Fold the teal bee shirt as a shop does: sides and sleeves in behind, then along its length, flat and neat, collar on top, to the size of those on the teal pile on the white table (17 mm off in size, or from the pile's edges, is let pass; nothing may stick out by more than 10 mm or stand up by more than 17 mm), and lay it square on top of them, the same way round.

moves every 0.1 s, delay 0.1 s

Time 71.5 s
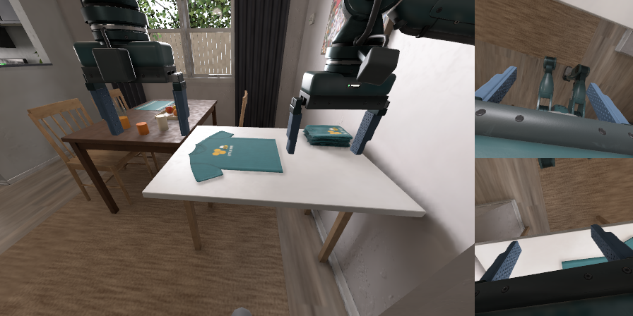C532 R538536316500600501400500502110e601501280 L462528317501600500600499497110e403487271 E501532

hold
B503501500
B511502499
B521504497
B532507496
B542509495
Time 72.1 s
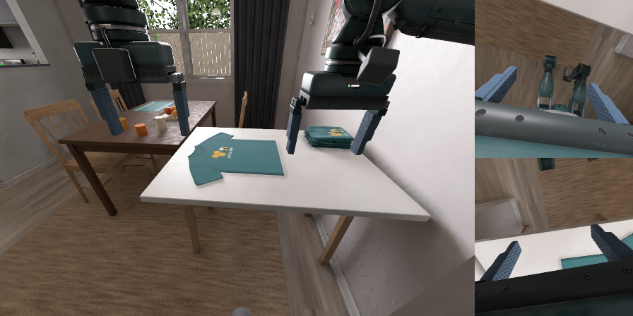C532 R538536317500600501400500502110e601502280 L462528317500600500600500497110e403487272 E501532

B550511495
B556512494
B560513493
B564513493
B564513493
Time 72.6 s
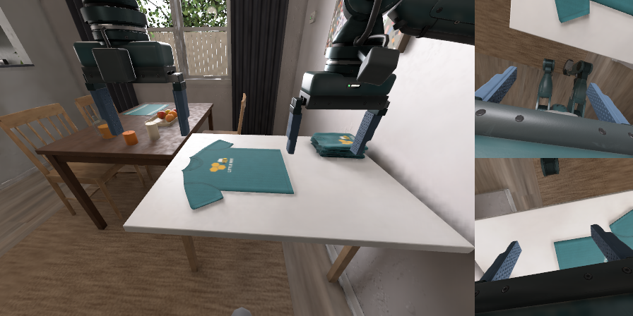C532 R538536316500600501400500502110e602501276 L462528317501600500600499497110e404487268 E501532

B564513493
B561513493
B557512493
B551511494
B543509495
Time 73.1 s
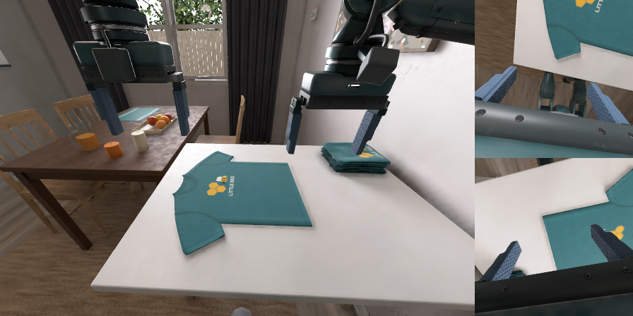C532 R538536316500600501400500502110e602501277 L462528317501600500600499497110e404487268 E501532

B534507496
B524505497
B514503499
hold
hold
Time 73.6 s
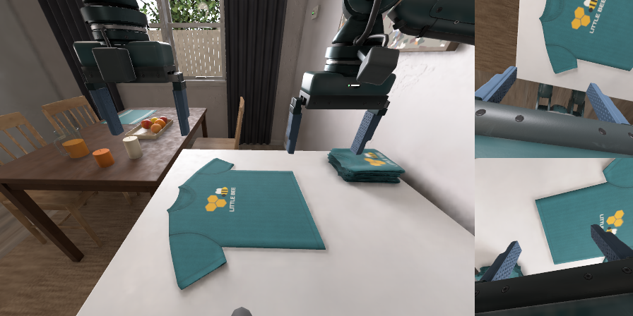C532 R538537316500600501400500502110e601501279 L462528317501600500600499497110e404487271 E501532

hold
hold
hold
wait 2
R500497500 L500497500
R500491500e500491500 L500491500e500491500
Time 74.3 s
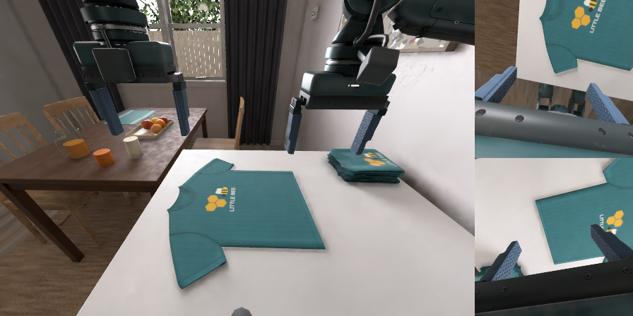C532 R538536316500600501400500502110e601501280 L462528317501600500600499497110e404487271 E501532

R500484500e500482500 L500484500e500482500
R500478500e500478500 L500478500e500478500
R500474500e499478500 L500474500e501478500
R500476500e499479500 L500476500e501479500
R500479500e500479500 L500479500e500480500
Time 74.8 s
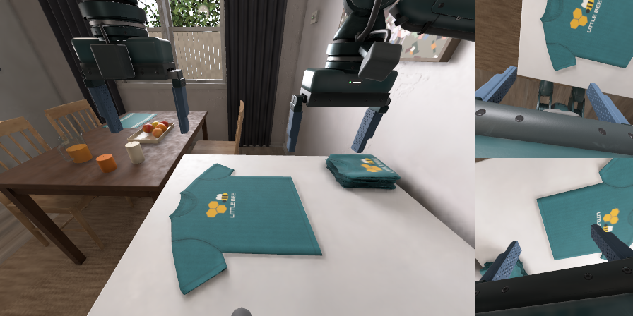C532 R538535317500600501400500502110e601500279 L462526318501600500600499497110e404485271 E501532

R500480500e500480500 L500480500e500480500
R500480500e500480500 L500481500e500480500
R500480500e500479500 L500480500e500479500
R500480500e500479500 L500480500e500479500
R500480500e500480500 L500480500e500480500
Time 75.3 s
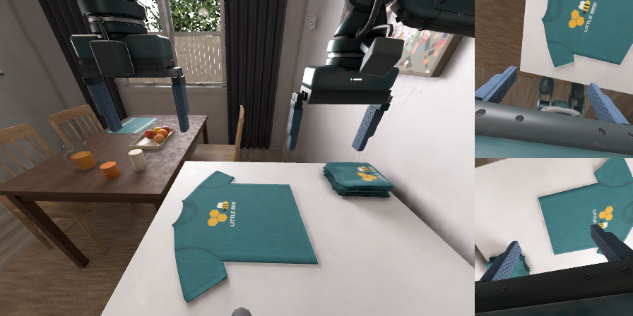C532 R538535317500600501400500502110e601501279 L462526317501600500600499497110e404486271 E501532

R500481500e500481500 L500481500e500481500
R500485500e501482501 L500485500e499482500
R500492500e502487501 L500492500e498486501
hold
hold
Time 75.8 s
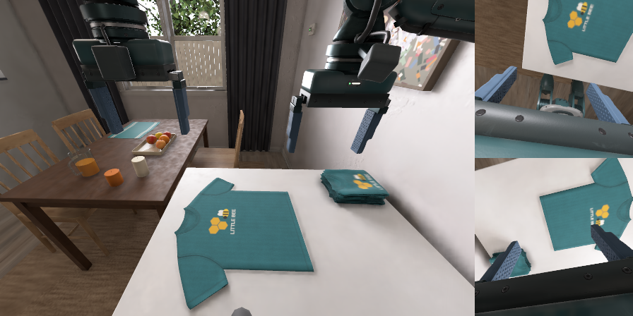C532 R538536317500600501400500502110e601502280 L462528317500600500600500497110e403487272 E501532

hold
hold
hold
E499510
E498535
E497564
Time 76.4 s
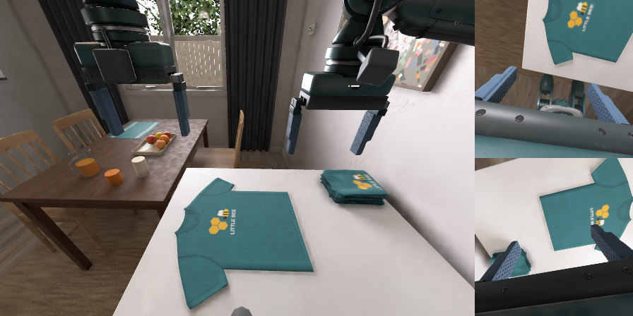C533 R538536317500600501400500502110e601501280 L462528318501600500600499497110e403486272 E501533

E496581
E496577
E497551
hold
hold
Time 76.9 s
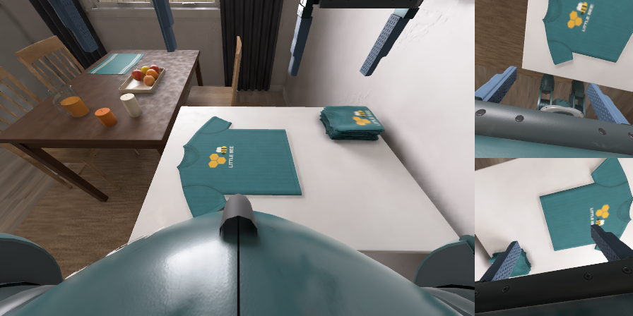C552 R537529321500600501400500500110e600494286 L460521321501600500600499499110e403479274 E500552

hold
hold
hold
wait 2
B499504496
B499510488
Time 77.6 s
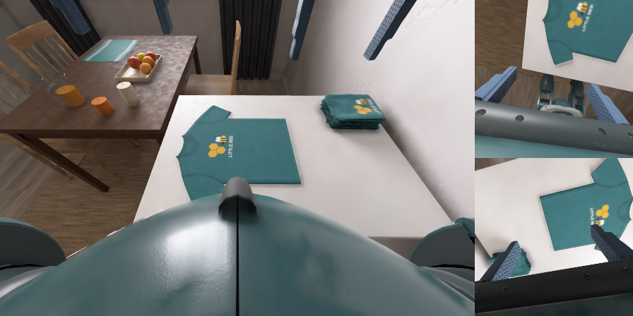C554 R536529322500600501400500500110e600494286 L460520321500600500600500499110e402479274 E500554

B499518480
B499524474
B499529469
B499532466
B499533465
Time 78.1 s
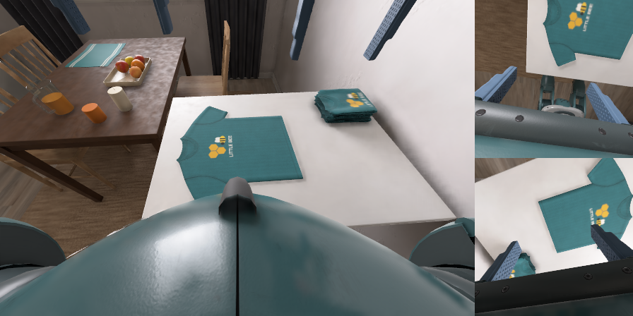C554 R536529322500600501400500500110e601494288 L460520321500600500600500499110e404479273 E500554

R499500500 B499531466
B500529468
B500524473
B499519479
B499512487
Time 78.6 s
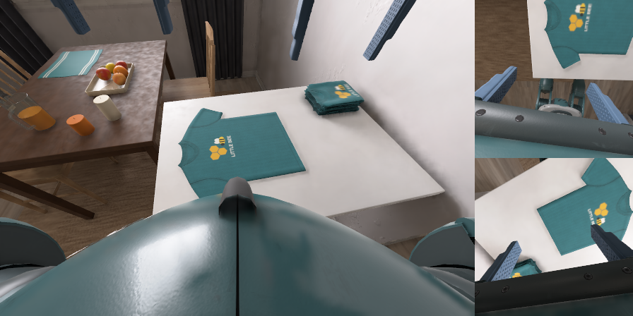C554 R536529322500600501400500500110e601494287 L460520321501600500600499499110e403479273 E500554

hold
hold
hold
hold
hold
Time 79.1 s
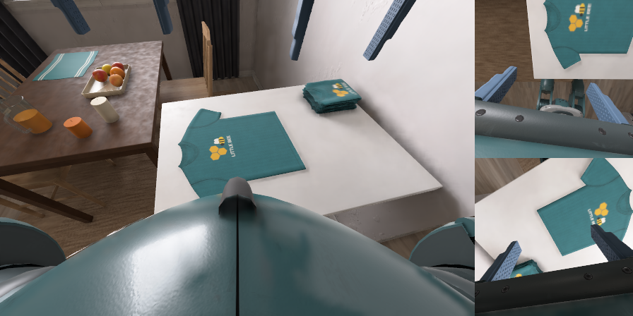C554 R536529322500600501400500500110e600494286 L460520321501600500600499499110e402479274 E500554

hold
hold
R493503500500500500497 L499504506500500500497
R485507499500499500491 L497510513500499500491
R477512499500498500500 L495516521500498500500
R470516499500498500484 L494521527500497500494
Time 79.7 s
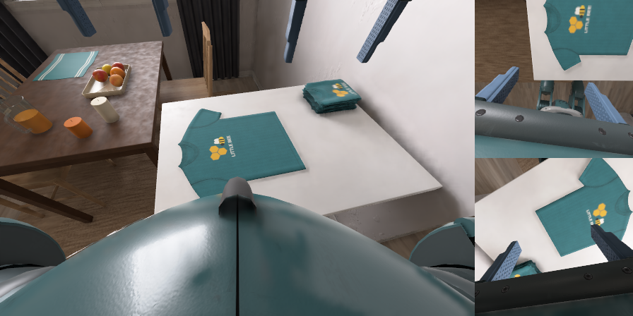C554 R533530322500600501400500499110e598494288 L459522324501600500600499499101e403480276 E500554

R466520499500497500500 L493525530500497500500
R465522498500497500477e476499514 L492527531500498500492e505510516
R466523498500497500500e475499513 L493528531500497500500e507509516
R467523498500497500484e475502514 L494528529501497500493
R468525499500498501500e475505515 L494529528501497500500
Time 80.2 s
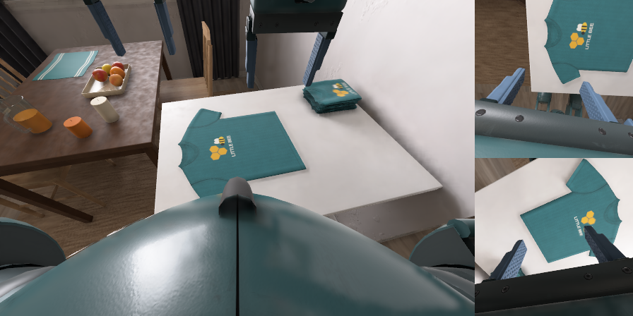C554 R514542321501600501400501493083e583494297 L455537342501600499600499506082e406487286 E500554

R468526498500498501494e475506514 L495530528500497500494
R469526498500497500500e474507513 L496531527500497501500
R471526499500497500493e474508512 L495531525501497501493e503523519
R473527498500497501500 L495530524501497500500
R474528498500497501493 L495531523500497500493
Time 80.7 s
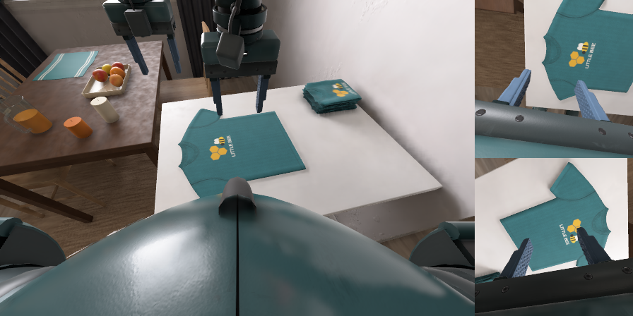C554 R497557320500600500401500489067e569498304 L453554356500600500599500511066e409497296 E500554

R475529498500497500500 L497532521500498500500
R477529498500497500493 L497532520501497500493
R477530497500497500500 L497532519501497500500
R479530498500497500493 L498532517500497500493
R481530497e479512505 L498533516500497500500e511517512
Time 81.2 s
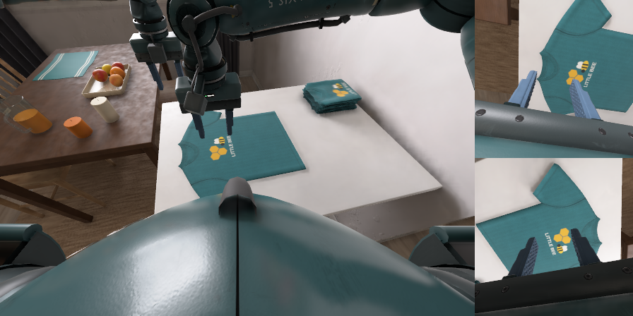C554 R483573318500600500401500483049e556506310 L451572368500600500599500517048e413508304 E500554

R482531497500497501493 L499533516501497500493e509520511
R482531497501497501500 L499533514501497500500
R483532497500497500500 L499534512500498500500
R485533497500498500500 L499535512500499500500
R486534497 L500536511
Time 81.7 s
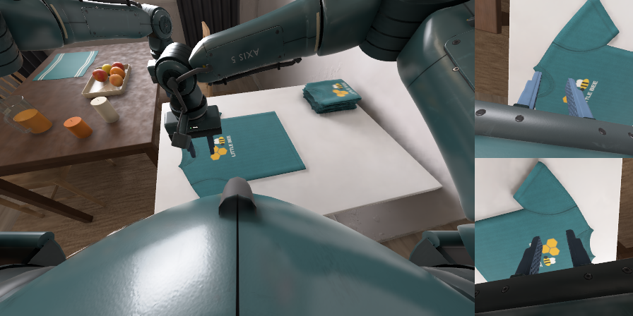C554 R474588317500600500402500478039e547513311 L450588375500600499598500521038e417517309 E500554

R488535497 L501536510
R489536497 L502536509e515523507
R491535498 L502535508
R492533498 L503532506
R494526499 L503525504
